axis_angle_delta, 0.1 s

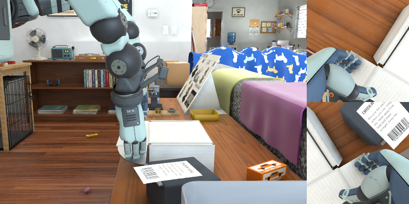R 491 -132 801, -6 79 -61, 18 -60 -78, 53, tips 13 6 105, 17 72 105, 4 72 105, -11 74 102. L 492 143 803, -7 -78 -62, -17 -60 78, 53, tips 12 -6 105, 17 -72 105, 3 -72 105, -11 -73 102. Base. Camera 522 -810 1018, 1 98 -19, 100 -1 0

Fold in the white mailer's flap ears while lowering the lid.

right position: -0.3 0.8 -1.9; rotation: 0.00 1.00 0.00 0.6; gripper: 5.3; thumb: 0.0 0.0 0.0; index: 0.0 0.1 0.0; middle: 0.0 0.0 0.0; ring: 0.1 -0.1 0.0
left position: -0.3 -0.7 -1.9; rotation: -0.29 0.96 0.03 0.3; gripper: 5.3; thumb: 0.0 -0.1 0.0; index: 0.0 -0.1 0.0; middle: 0.0 0.0 0.0; ring: 0.0 0.0 0.0
base: 0.0 0.0 0.0
